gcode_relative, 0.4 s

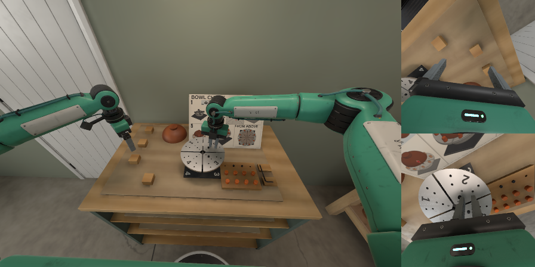R 588 -41 133, 0 0 -100, -26 -96 0, 16. L 545 343 186, -1 0 -100, 70 71 0, 104. Base. Camera 140 6 604, 75 3 -66, 4 -100 0

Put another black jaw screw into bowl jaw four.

T1 G91 G1 X-16.9 Y-53.1 Z0.3 A0.0 B-0.6 C41.9 S18.7
T2 G91 G1 X-0.1 Y-0.4 Z0.2
